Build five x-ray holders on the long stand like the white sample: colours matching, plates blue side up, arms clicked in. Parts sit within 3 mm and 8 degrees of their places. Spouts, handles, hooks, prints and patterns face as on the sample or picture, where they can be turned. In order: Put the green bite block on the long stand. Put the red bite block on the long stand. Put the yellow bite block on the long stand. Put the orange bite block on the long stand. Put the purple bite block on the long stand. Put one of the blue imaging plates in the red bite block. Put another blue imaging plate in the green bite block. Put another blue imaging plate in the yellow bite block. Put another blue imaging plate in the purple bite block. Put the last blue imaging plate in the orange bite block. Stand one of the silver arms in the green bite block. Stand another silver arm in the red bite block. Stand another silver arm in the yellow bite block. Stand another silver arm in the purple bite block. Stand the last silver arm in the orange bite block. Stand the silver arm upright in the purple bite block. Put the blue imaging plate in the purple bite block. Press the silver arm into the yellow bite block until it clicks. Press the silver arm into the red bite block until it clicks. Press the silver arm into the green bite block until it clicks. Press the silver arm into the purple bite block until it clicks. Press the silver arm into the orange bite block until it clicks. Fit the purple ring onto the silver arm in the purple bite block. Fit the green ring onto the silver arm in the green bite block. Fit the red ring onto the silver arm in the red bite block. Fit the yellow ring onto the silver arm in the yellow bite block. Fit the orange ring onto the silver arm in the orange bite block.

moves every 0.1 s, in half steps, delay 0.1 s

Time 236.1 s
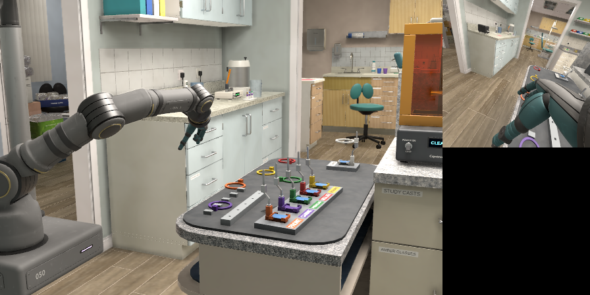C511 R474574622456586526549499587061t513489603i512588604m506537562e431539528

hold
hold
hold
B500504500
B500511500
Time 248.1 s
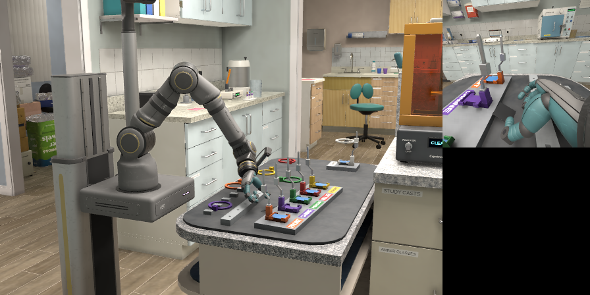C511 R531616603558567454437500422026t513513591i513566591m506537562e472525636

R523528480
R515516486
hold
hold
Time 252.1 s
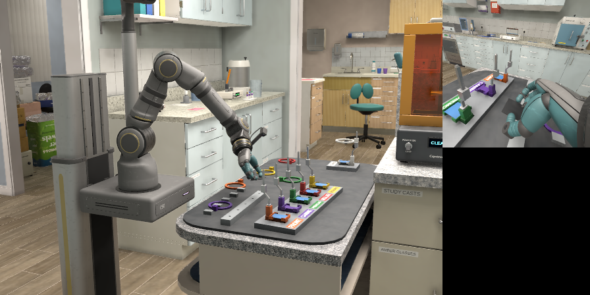C511 R526599623552581473460495408016t514519591i514557591m506537559e453514642

R487446569499466529500
R491452562497468529500
R496460553497468529500
R500466546495468528500
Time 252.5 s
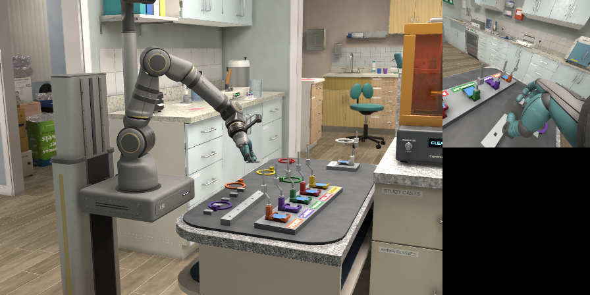C511 R524590635542589482481489402016t514519591i514558591m506537559e445511645

R504472541493468527500
R506478535490470526500
R507484530490470526500
R511488526488470526500
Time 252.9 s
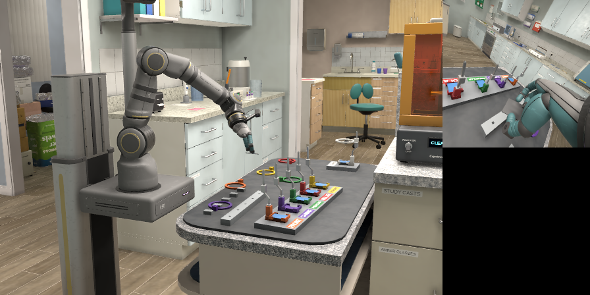C511 R524586642529594484503482402016t514519591i514558591m506537559e445511646

R512492521488470526500
R515496519486470525500
R516500516485470522500
R517502512485472522500
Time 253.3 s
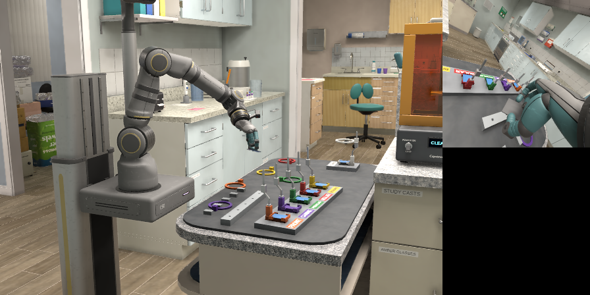C511 R526585646518596480525475406016t514519591i514558591m506537559e447511646

R516506509483472520500
R518508508483472520500
R519512506481472519500
R520514504481474519500
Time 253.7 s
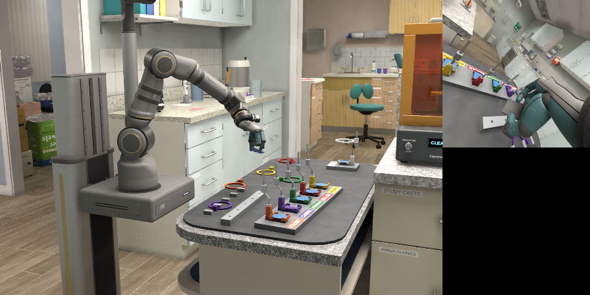C511 R529586648509595471544470415016t514519591i514558591m506537559e452513646

R520516502481474519500
R520516502481474519500
R521520500481476519500
R521522500479476519500
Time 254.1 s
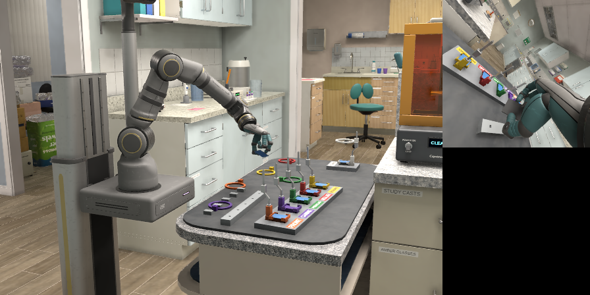C511 R532589648504593462559467426016t514519591i514558591m506537559e455514646

R521524500479476519500
R518524502479476521500
R519526500479478521500
R517528499479478521500
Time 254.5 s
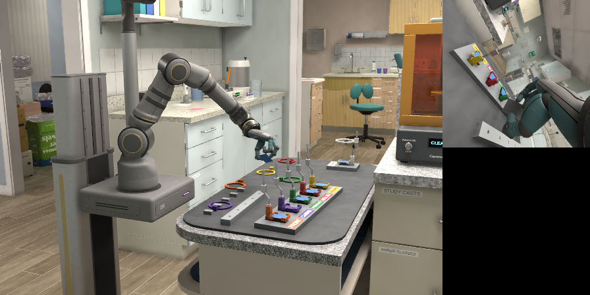C511 R536594648498586449575467442016t514519591i514558591m506537559e463518646

R516530501481478521500
R516530503480478523500
R515530505480480525500
R513530504477480526500
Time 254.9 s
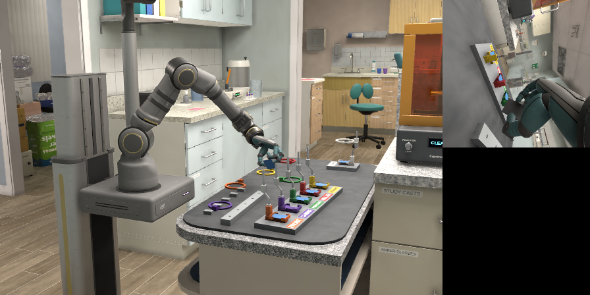C511 R539599649494578437586472457016t514519591i514558591m506537559e468522647

R511530506479482527500
R508530507478482529500
R505530510478482531500
R503528511477484533500
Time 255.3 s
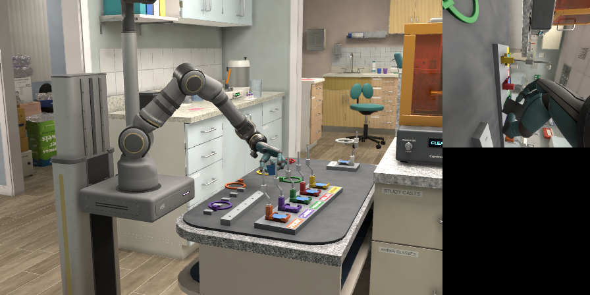C511 R541604650489566426594484471016t514519591i514558591m506537559e474527649

R502528515477484533500
R499526516478486535500
R496526518478484535500
R494524519478486537500
